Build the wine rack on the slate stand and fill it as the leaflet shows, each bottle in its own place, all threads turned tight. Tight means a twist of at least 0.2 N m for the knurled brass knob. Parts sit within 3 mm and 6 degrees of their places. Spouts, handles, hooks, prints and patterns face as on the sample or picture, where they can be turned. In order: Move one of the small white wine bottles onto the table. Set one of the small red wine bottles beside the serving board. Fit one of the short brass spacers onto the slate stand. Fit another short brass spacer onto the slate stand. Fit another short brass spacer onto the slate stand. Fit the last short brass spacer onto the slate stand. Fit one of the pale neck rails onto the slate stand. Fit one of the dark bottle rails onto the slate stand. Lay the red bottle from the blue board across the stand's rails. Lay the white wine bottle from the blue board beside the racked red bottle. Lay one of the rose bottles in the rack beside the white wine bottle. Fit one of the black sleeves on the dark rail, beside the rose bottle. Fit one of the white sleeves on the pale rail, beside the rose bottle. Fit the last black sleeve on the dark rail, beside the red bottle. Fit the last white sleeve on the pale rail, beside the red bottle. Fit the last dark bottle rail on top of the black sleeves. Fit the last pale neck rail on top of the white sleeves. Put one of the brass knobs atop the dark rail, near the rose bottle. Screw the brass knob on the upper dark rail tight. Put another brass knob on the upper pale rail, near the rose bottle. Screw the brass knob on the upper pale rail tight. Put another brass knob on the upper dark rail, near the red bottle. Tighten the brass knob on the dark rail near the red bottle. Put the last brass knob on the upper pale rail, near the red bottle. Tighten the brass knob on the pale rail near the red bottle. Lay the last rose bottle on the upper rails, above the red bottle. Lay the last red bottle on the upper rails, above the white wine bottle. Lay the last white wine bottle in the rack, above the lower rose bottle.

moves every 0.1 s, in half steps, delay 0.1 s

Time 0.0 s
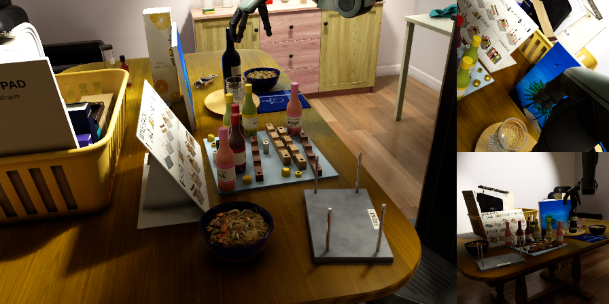C528 R518589643500600500412500453115t519487648i527625649m505626650r484626645e598557602

hold
Rm500498500
Ri497500500m500477498r500488501
Ri495500500m501448482r500451492
Ri494500499m502437455r502431465
Ri495500499m502457451r503444438
Rm502483467r504475447
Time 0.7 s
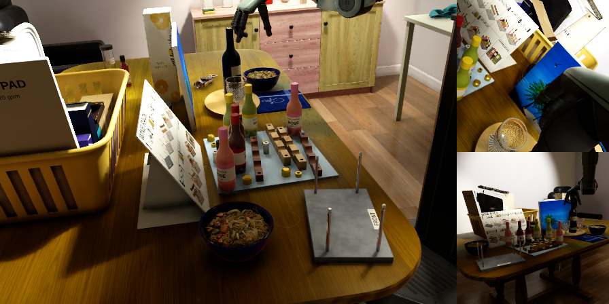C528 R518589643500600500412500453085t519487647i521622650m506561616r484561621e598557602

Rm501496487
Rm500498492r500500492
Ri500501500m500499494
R498500490t500503501i500498500
R491502475t500507501i500494500
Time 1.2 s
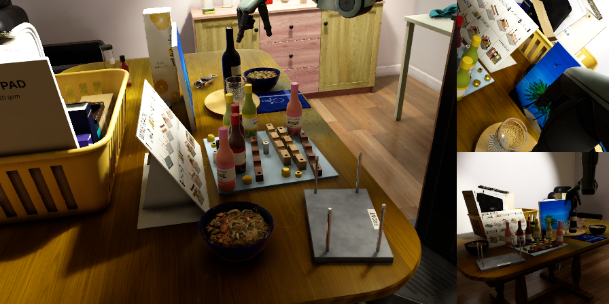C528 R518589643500600500412500453080t520487648i520620650m508552590r487548580e598557601

R484506454t500510501i500492500
R477510434t500510500i500491499
R472510421500502500500t500510500i500491500
R467512413t500510500i500490500
R467512408t500511500i500490500
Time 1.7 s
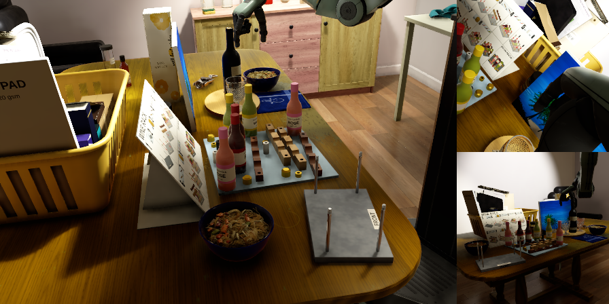C528 R512591626500600500411500454057t520502649i520606650m508552589r487548580e597565591

R467512406t500511500i500489500
R467512408500502500500t500511500i500490500
R467512408t500510500i500490500
R467512408t500510500i500490500
R469512409499502502500t500510500i501489500
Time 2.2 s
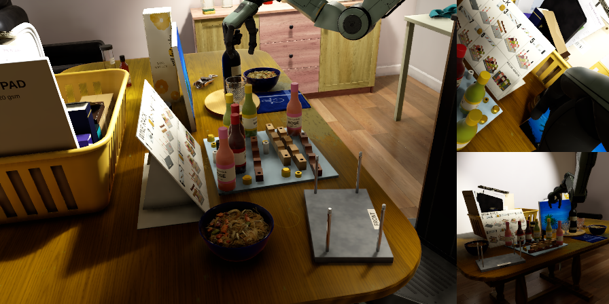C528 R502595601501600501411501455032t520519649i520589650m508552589r487548580e595571577

R469512409t500510500i500495500
R469516409t500501500
R470518416t500508498i501489498m500501499r500500499
R474524426t500501500i500498500m500501500r499500500
R482526449500502500500t500503500r500500501
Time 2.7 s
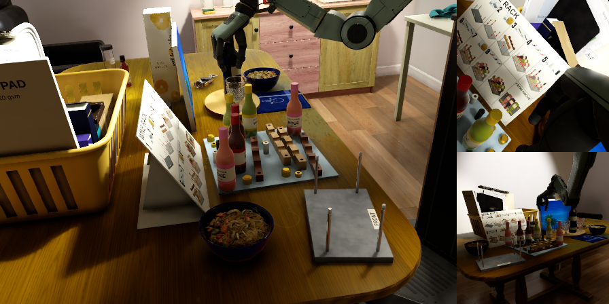C528 R494599576500600500410500456014t520531648i521576649m508552588r487548579e593574565

R490528472t501509498i501493498m500500499r500500499
R496520488t502521494i503479493m500500496r500500496
Rt500498501i500502501m500500501r500500501
Rt499491503i498512503r500500502
hold
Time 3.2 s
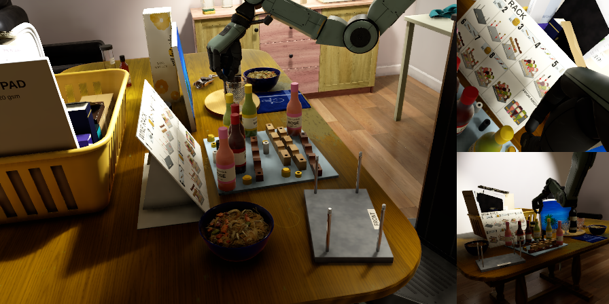C528 R492604570500600501410500457004t520539647i522571648m508553588r486548579e594575563

Rt499498501i499503501
R496502500t500497500i500503500
R489504500t500495500i499506500
R487510499
R494520500
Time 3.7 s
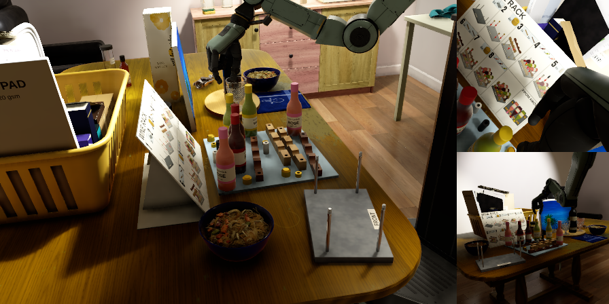C528 R490605570500600500410500457019t520530649i520583650m508553590r486548580e593574563

R498518499499500502500
R501510498
hold
hold
R501500498
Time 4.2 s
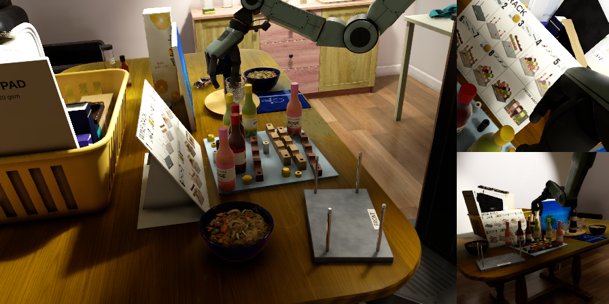C528 R490608570500600500410500457022t519528649i520585650m508553590r486548580e593575562

R506510490
R511520479
R512532477
R508540480
R505540489
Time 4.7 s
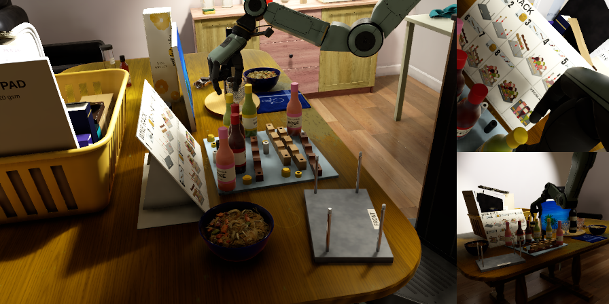C528 R492615566500600500410500457022t519528649i520585650m508553590r486548580e597578560

R503532497
R500518500
hold
hold
Rt500504500i500498500
Rt500507500i501495500
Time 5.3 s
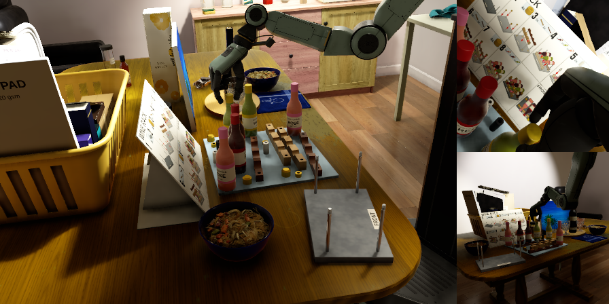C528 R492619565500600500410500457021t519528649i520585650m508553590r486548580e598579559

Ri501495500
Rt500502500i501495500
Rt500499500i500495500
R500500500i500495500
Ri500495500
